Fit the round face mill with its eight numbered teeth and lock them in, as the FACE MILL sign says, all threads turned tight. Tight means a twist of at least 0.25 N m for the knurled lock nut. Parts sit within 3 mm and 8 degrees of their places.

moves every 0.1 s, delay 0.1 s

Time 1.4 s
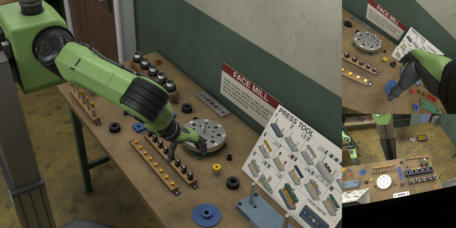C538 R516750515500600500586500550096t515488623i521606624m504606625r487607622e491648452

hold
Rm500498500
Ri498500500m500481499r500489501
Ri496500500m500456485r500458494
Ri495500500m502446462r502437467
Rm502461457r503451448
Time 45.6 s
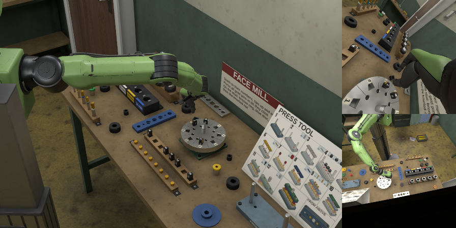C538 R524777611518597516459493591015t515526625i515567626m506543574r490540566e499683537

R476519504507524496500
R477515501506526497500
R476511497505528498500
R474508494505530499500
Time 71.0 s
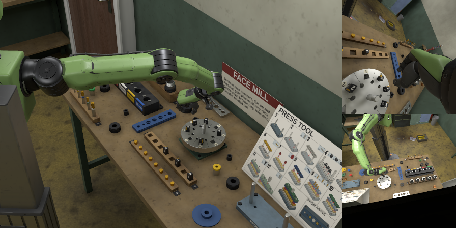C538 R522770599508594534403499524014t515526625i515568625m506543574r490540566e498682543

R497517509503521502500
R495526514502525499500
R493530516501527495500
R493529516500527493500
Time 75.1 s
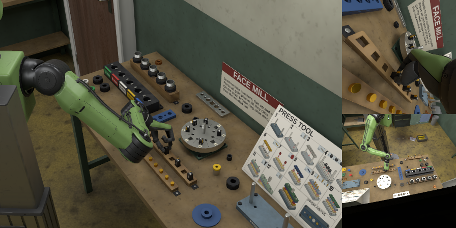C538 R499802578525587458584502554005t515533625i515562626m506543574r490540566e476739513

Rt501508497i501494498m500500499r500500499
Rt502513495i502489496m500500497r500500497
Rt501515495i502486496
Rm500500497r500500497
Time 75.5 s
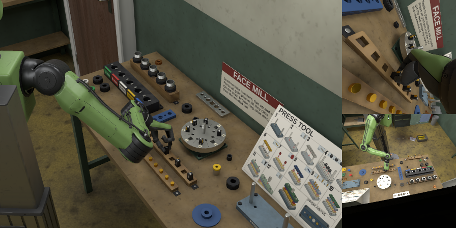C538 R499802578525587458584502554002t515535624i516562625m506544573r490541565e476739513

Rm500500497r500500497
R500498500i502486495m500500497r500500497
R499493500500500499500m500500497r500500497
R498486500500500498500
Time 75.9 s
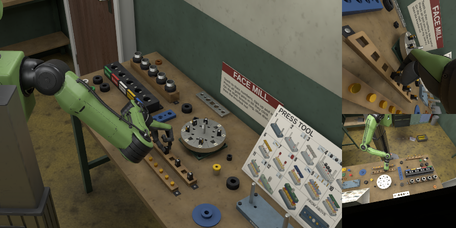C538 R499802578525587458584502554002t515535624i515561625m506544569r490541561e476739513

R498476501499499496500t502514495m500500497r500501497
R499467502498499494500
R504458509498499492500m500500497
R510456516497499491500m500500497r500501499
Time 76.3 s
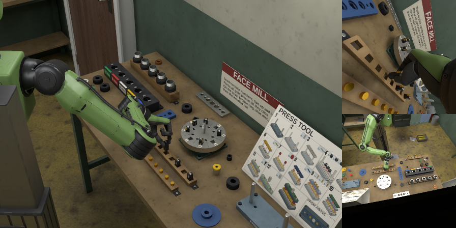C538 R499792578531585458583498555002t515535624i515561625m506544566r490541557e480735514

R523462523496501492500
R535471526496503494500
R545482528497505496500
R549490527498506499500
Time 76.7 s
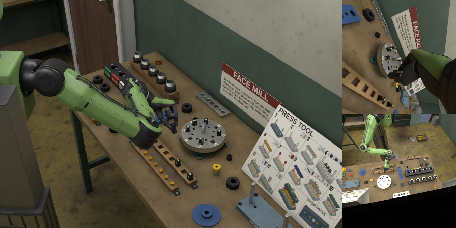C538 R508776587539579453583491554002t515535624i515561625m507544563r490542556e484732523

R551494525499506501500
R552494524500505502500
R553494523501504503500
R552497521502503504500
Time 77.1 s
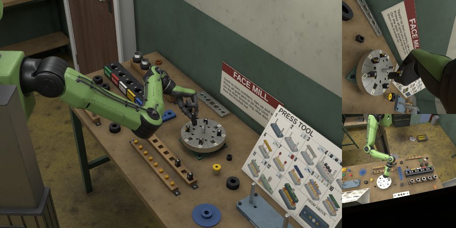C538 R529773598534578448588493547002t515535624i515561625m507544563r490542556e483733537

R547506518503501505500
R539516514504499505500
R524522508504497504500
R510523503503496502500
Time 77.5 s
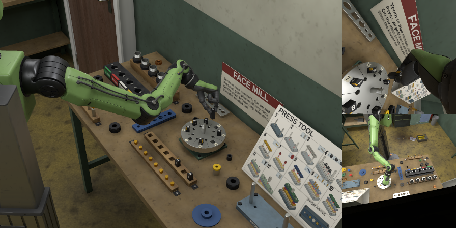C538 R549775605526582449590499544002t515535624i515561625m507544563r490542556e482731552

R502519500
R500513499502498500500
R500507500
R500503500
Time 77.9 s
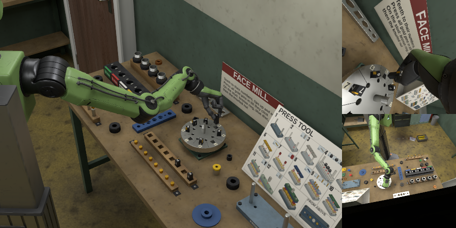C538 R551783606526584453588499547002t515535624i515561625m507544563r490542556e481732553

hold
hold
hold
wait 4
R498504498501497498500
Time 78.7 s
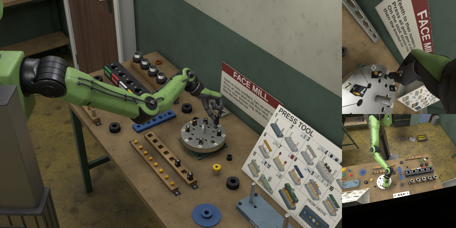C538 R552784606526584453588499547002t515535624i515561625m507544563r490542556e481732553

R496508497502494496500
R496508497502495497500
R498505498
R500504500
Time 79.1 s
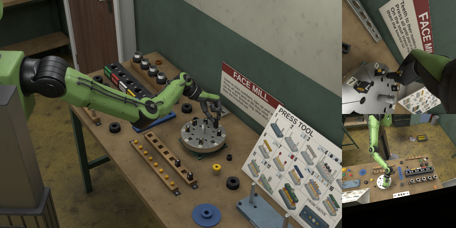C538 R551786605532584456585495552002t515535624i515561625m507544563r490542556e481734548

R500505501
R500505501501499501500
R500506500
hold
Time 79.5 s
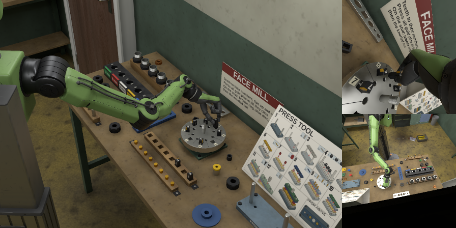C538 R551788605532585457585495553002t515535624i515561625m507544563r490542556e480734548

R499501500
hold
hold
R500503499
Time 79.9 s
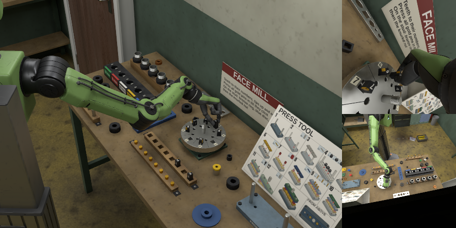C538 R551790605532585458585495553002t515535624i515561625m507544563r490542556e480735548

R500506499500499501500
R500507500
R499505500t501510497i502490497m500501500r500501499
R499503500501500500500t500503499i500496499r500501500
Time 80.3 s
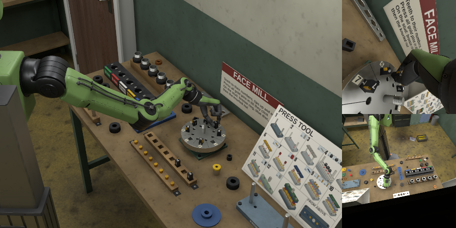C538 R551792605531585458584496554002t515535624i515561625m507544563r490542556e480735549

Rt500499500i500501500m500499500r500499500
R500501500t500498500i500502500m500499500r500499501
R500500500t500497500i500503500
Rt501496500i500503500
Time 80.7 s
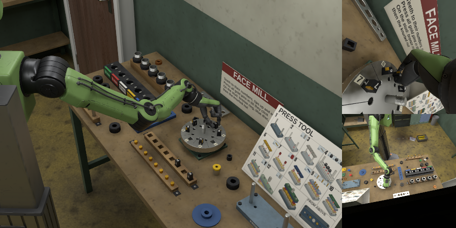C538 R551793605531586459584495554005t515534624i515563625m507544563r490542556e480735549

Rt500494500i499504500m500498503r500499504
Ri500502500m500499507r500499505
Rt500497500i500501500m500499507r500498506
Rr500499505
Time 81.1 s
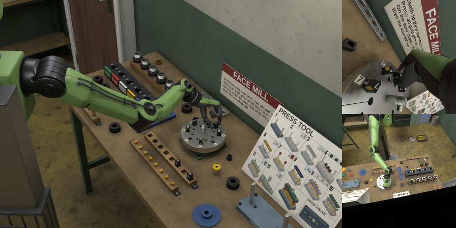C538 R551793605531586459584495554012t515528624i515567626m507542566r490541560e480735549

Rm500500502
R500499500m500500502r500500502
R500495500e500494501
R500487500m500501502e500486501
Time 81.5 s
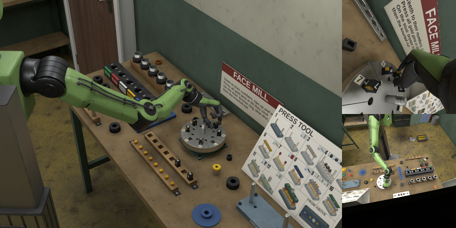C538 R551793605531586459584495554013t515527624i515567626m507542571r490540565e480735549

R499478500e500480500
R499474499e501477499
R499475499m499501502e500477499
R500480500e499478501
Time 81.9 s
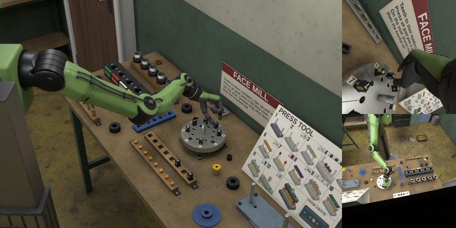C538 R551785605531586459584495554013t515527624i515567626m507543573r490540566e480728548

R500488500e499485501
Re499494501
hold
hold
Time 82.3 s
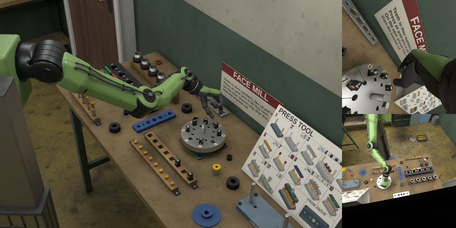C538 R551779605531586459584495554014t515527624i515568626m506543574r490540566e479722549

hold
R500492500499500499500t500499500
R501484499499500498500
R505478496498497494500
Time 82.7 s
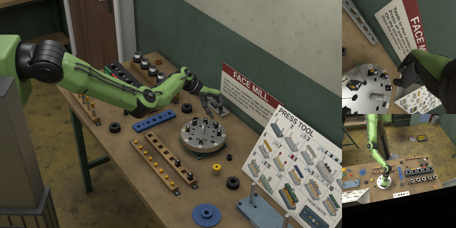C538 R551779605531586459584495554014t515527624i515568626m506543574r490540566e480722548

R510476493497491491500
R514481490497481488500
R514489488496472487500
R507497488496468490500
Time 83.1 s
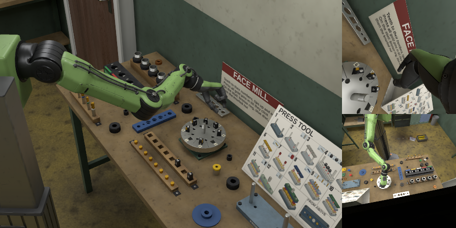C538 R555769603548579461575487565014t515526624i515568626m506543574r490540566e485717539

R500502490495468494500
R492509492493467500500
R488514493492467504500
R488515493493469508500
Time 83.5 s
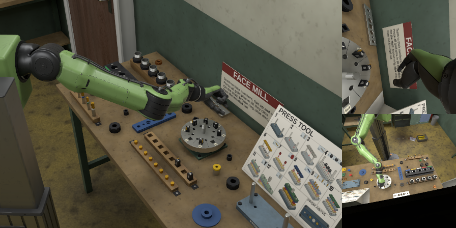C538 R558768599567571480541486590014t515526624i515568626m506543574r490540566e493702523

R490513491494471510500
R486513489494472513500
R478513485494471515500
R474511481494472516500
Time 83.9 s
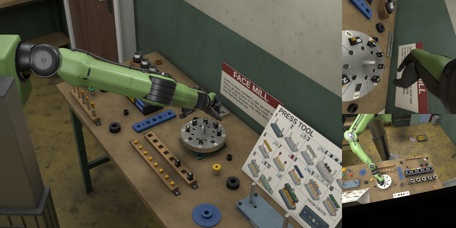C538 R552775597561579505493499600014t515526624i515568626m506543574r490540566e497690522

R472507476494474516500
R468504471494475518500
R465503466494476519500
R463503463493478518500
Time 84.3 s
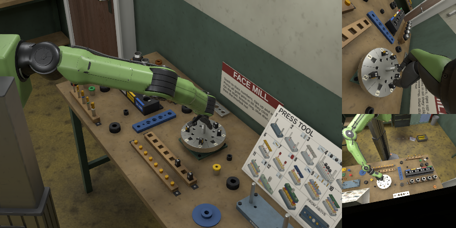C538 R539780587536592517455501589014t515526624i515568626m506543574r490540566e498684523

R462502461493481517500
R462501461493484517500
R463502461493487516500
R467511465494493511500
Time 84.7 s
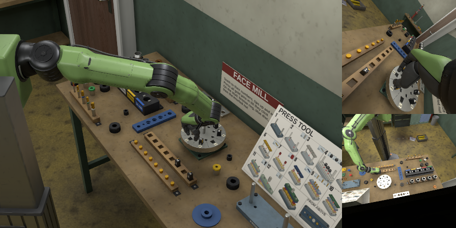C538 R523781571507599514432495573014t515526624i515568626m506543574r490540566e498682523

R473520472496499504500
R482524483498505498500
R491523493500509495500
R496519499501509494500
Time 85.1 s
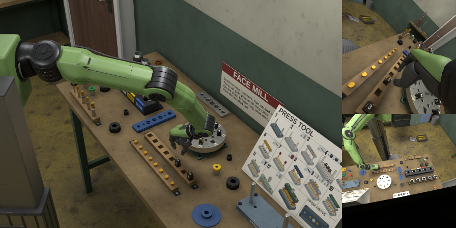C538 R511788559499600508430494571014t515526624i515568626m506543574r490540566e497683518

R498514500501507495500
R499508500500504497500
hold
hold
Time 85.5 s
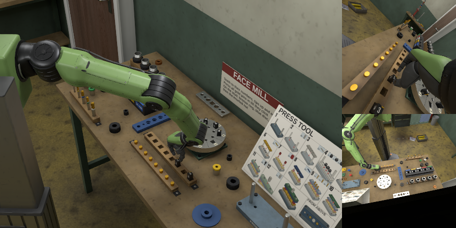C538 R510794559506599508437497578014t515526624i515568626m506543574r490540566e496686513

hold
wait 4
R500504501501502498500
R499508501501504497500
R498512500502506496500
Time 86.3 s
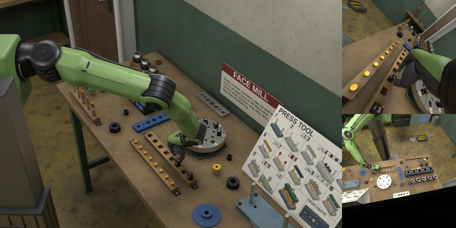C538 R511795559508599508439498579014t515526624i515568626m506543574r490540566e496687513

R499513500502507495500t500504500i500495500
R499512500502506495500
R499508500501504497500t500504500i500494500
R500504500t500504500i500494500
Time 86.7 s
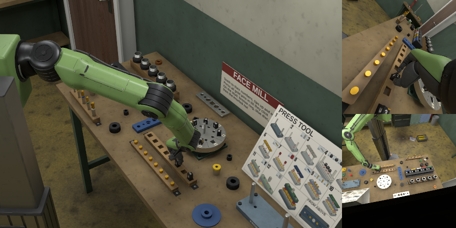C538 R510800559515598510446500584010t515529624i515564626m506543574r490540566e494691508

Rt500504500i501494500
Rt500504500i501494500
Rt501504499i501494498m500500499
Rt501509497i501490496m500500497r500501498
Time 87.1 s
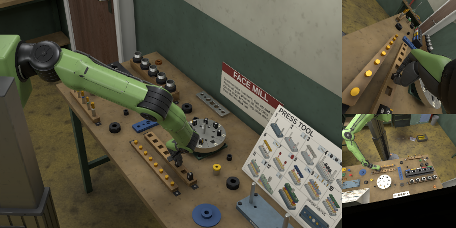C538 R510801559516598510447500585005t515531625i516559626m506543574r490540566e493692507

Rt501514495i502486494r500500497
Rm500500497r500500497
Rt501515495i502486495m500500497r500500497
Rm500500497r500500497
